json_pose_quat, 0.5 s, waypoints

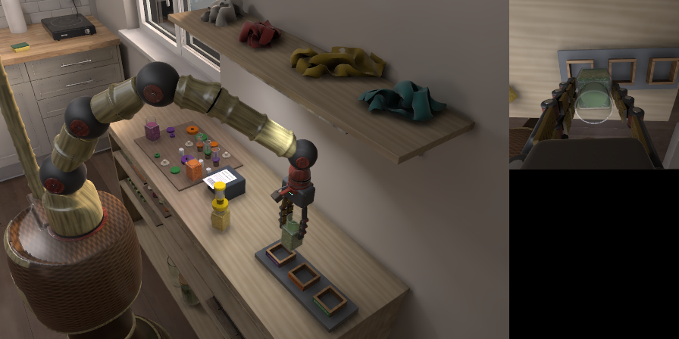R 553 -451 189, 0 1 -100, 1 -100 -1, 55. Base. Camera -130 -1107 1112, 50 63 -60, 79 -61 2
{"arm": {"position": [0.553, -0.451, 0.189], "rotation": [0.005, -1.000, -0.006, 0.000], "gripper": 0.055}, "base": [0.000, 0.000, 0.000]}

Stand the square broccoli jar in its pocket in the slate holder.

{"arm": {"position": [0.553, -0.649, 0.152], "rotation": [0.000, -1.000, 0.003, -0.003], "gripper": 0.040}}
